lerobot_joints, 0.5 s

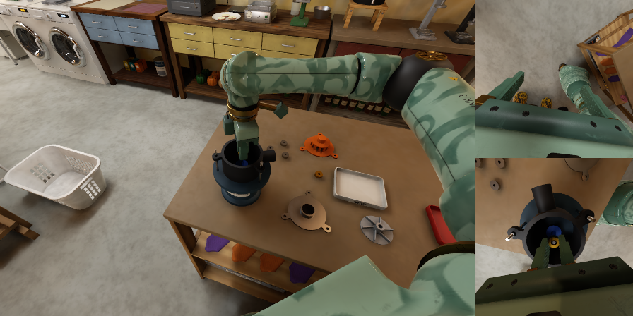R joints 91 42 -91 103 120 -106 16, 465 -190 177, -1 0 -100, -98 20 1, 19. L joints 131 71 -107 104 154 -132 81, 404 402 358, 0 0 -100, 0 -100 0, 110. Torso joints 389. Base. Head -23 48. Camera 122 -31 574, 61 -26 -74, -39 -92 0
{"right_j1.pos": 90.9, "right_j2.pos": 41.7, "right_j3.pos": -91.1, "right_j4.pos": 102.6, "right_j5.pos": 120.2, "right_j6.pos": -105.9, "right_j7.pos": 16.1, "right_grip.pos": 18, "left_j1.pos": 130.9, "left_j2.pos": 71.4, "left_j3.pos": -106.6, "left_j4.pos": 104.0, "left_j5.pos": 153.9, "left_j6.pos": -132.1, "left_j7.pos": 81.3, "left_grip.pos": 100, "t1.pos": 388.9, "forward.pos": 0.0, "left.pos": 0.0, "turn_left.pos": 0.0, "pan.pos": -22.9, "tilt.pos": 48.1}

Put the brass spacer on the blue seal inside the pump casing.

{"right_j1.pos": 89.6, "right_j2.pos": 41.5, "right_j3.pos": -91.1, "right_j4.pos": 102.1, "right_j5.pos": 118.5, "right_j6.pos": -104.8, "right_j7.pos": 15.4, "right_grip.pos": 0, "left_j1.pos": 130.8, "left_j2.pos": 71.4, "left_j3.pos": -106.6, "left_j4.pos": 104.0, "left_j5.pos": 153.9, "left_j6.pos": -132.1, "left_j7.pos": 81.3, "left_grip.pos": 100, "t1.pos": 388.9, "forward.pos": -0.1, "left.pos": -0.1, "turn_left.pos": 0.0, "pan.pos": -22.9, "tilt.pos": 48.1}
